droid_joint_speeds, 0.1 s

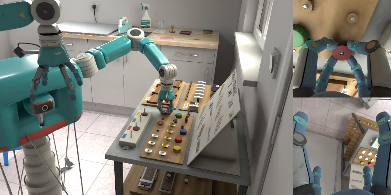R joints 142 42 -101 71 139 -99 -35, 438 -87 1157, 0 0 -100, 0 100 0, 126, tips 0 -73 123, 72 0 123, 0 72 123, -72 0 123. L joints 94 106 -106 110 -78 69 -77, 364 519 824, -1 -1 -100, -7 -100 1, 28, tips 0 20 123, 21 0 123, 0 -21 123, -21 0 123. Torso joints 320. Base. Camera 1072 -431 1450, -60 68 -42, 75 67 2

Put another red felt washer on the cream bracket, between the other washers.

[0.00, 0.00, 0.00, 0.00, 0.00, 0.00, 0.00, 0.00, 0.000, 0.000, 0.000, 0.000, 0.000, 0.000, 0.000, 0.000, 0.000, 0.000, 0.000, 0.000, 0.07, 0.09, 0.09, 0.02, 0.04, 0.17, -0.03, 0.91, 0.000, -0.033, -0.015, -0.046, 0.000, -0.015, 0.000, 0.047, -0.026, 0.038, 0.000, -0.015, 0.000, 0.000, 0.000, 0.00]
